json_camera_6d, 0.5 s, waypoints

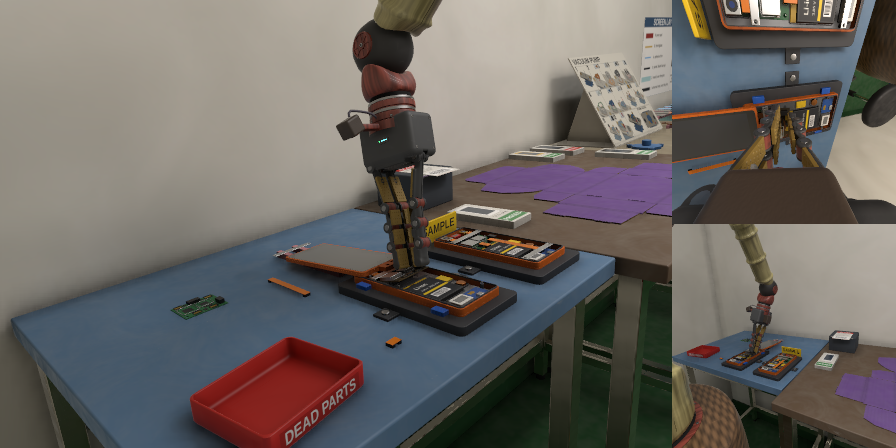R 102 38 697, 14 99 -7, 65 -14 -75, 11. Base. Camera 1088, -8 -96 -28
{"arm": {"position": [0.102, 0.038, 0.697], "rotation": [0.747, -0.057, 0.662, 0.650, -0.142, -0.746], "gripper": 0.011}, "base": [0.000, 0.000, 0.000]}

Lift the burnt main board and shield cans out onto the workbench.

{"arm": {"position": [0.100, 0.038, 0.699], "rotation": [0.752, -0.062, 0.656, 0.638, -0.178, -0.749], "gripper": 0.000}, "base": [0.000, 0.000, 0.000]}
